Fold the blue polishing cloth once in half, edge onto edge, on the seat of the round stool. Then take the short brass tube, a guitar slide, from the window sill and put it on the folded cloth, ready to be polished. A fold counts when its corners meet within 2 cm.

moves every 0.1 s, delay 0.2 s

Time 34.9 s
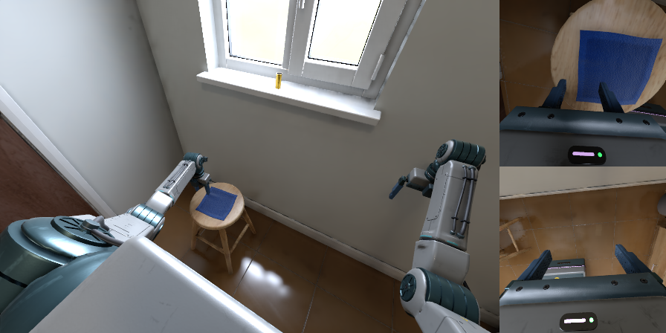C545 R635641344500600500587500450110e594620272 L439708409503600498593496462035e422634322

L501517501
L501517500
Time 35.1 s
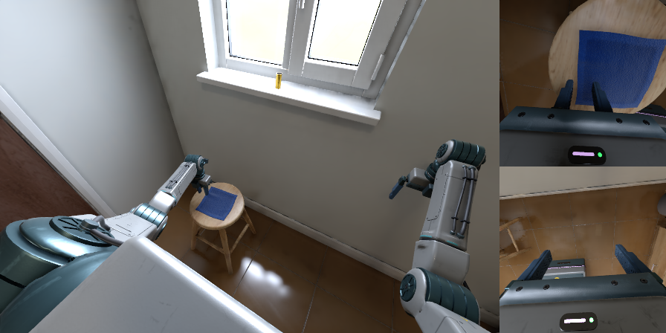C545 R635641344500600500587500450110e594620271 L439711409503600498593496462032e424634323

L501517499
L500517500
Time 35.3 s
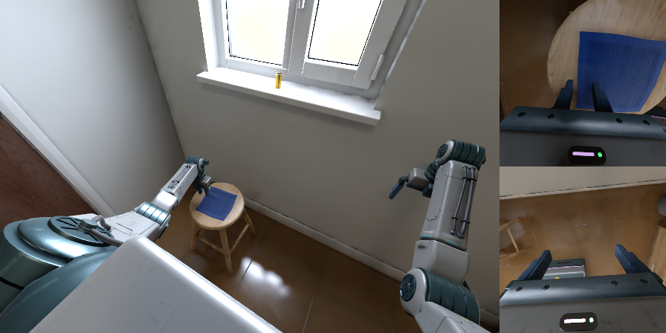C545 R635641344500600500587500450110e594620271 L439714410503600498593496462032e426634324

L500516499
L500514499
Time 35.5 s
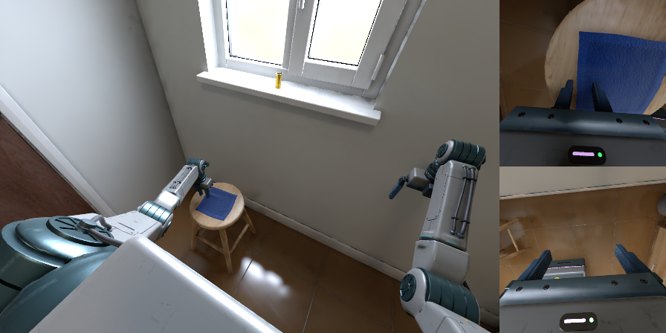C545 R635641344500600500587500450110e594620271 L440717410503600498593496462032e428633325

L501509499
hold
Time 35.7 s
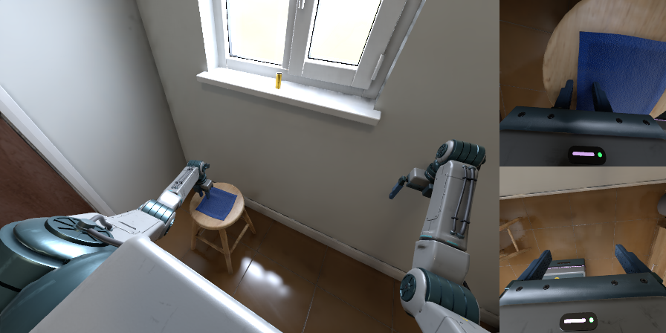C545 R635641344500600500587500450110e594620271 L439720410503600498593496462032e429633326

hold
L500501499501500500468
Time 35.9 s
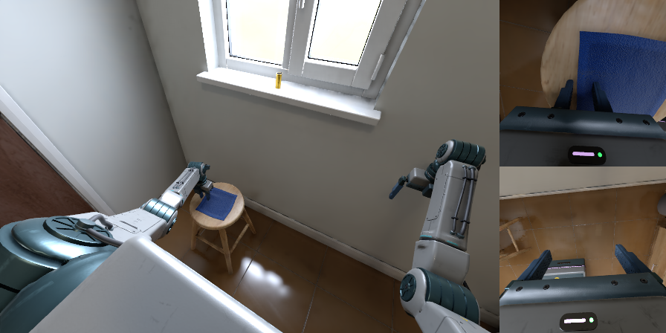C545 R635641344500600500587500450110e594620272 L439721410503600498593496462032e430633327

hold
hold
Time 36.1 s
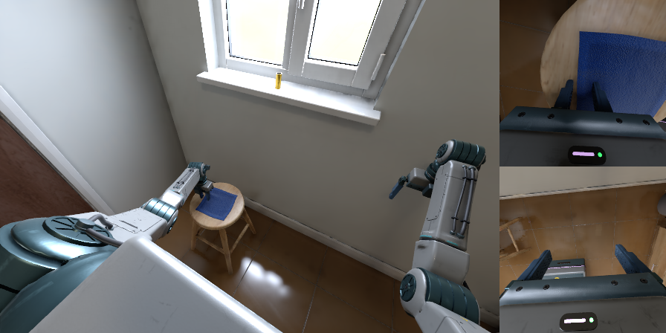C545 R635641345500600500587500450110e594620272 L439721410503600498593496462032e430633327

hold
hold
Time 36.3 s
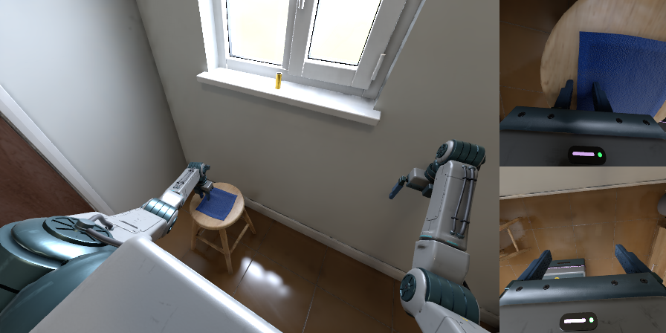C545 R635641345500600500587500450110e594620272 L439721410504600499592496462032e430633327

L499501498
L500499498
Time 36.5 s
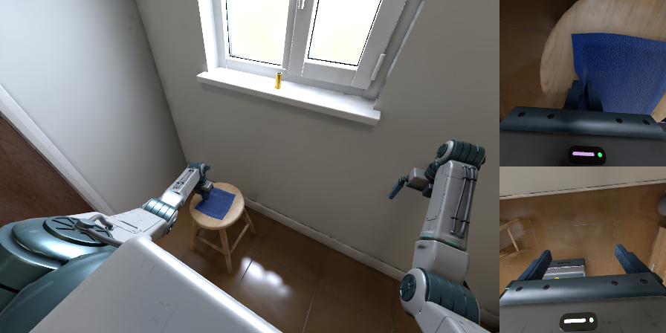C545 R635641345500600500587500450110e593620272 L439721410504600499592496462004e430633327

L502492497
L505482496499500500500
